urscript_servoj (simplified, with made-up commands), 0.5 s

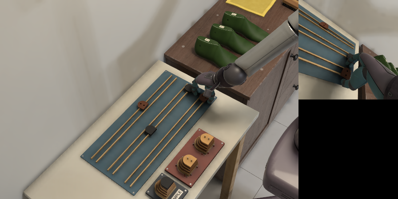R joints 61 72 47 114 32 -36 -78, 511 -124 17, 2 0 -100, 99 -16 2, 48, tips 15 15 124, 24 79 125, 6 78 125, -10 40 66, -21 40 59. Torso joints 756. Base. Camera 29 710 1211, 42 -46 -78, -79 -61 -6
servoj([1.0719, 1.2584, 0.8236, 1.9937, 0.5520, -0.6241, -1.3585])
rq_move(127)
set_thumb([0.015, 0.015, 0.124])
set_index([0.024, 0.079, 0.125])
set_middle([0.006, 0.078, 0.125])
set_ring([-0.010, 0.040, 0.066])
set_little([-0.021, 0.040, 0.059])
set_torso([0.756])
set_base([0.000, 0.000, 0.0000])

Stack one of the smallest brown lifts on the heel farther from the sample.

servoj([1.0727, 1.2578, 0.8242, 1.9957, 0.5512, -0.6252, -1.3578])
rq_move(190)
set_thumb([0.016, 0.031, 0.123])
set_index([0.023, 0.067, 0.124])
set_middle([0.007, 0.068, 0.124])
set_ring([-0.010, 0.040, 0.064])
set_little([-0.021, 0.040, 0.058])
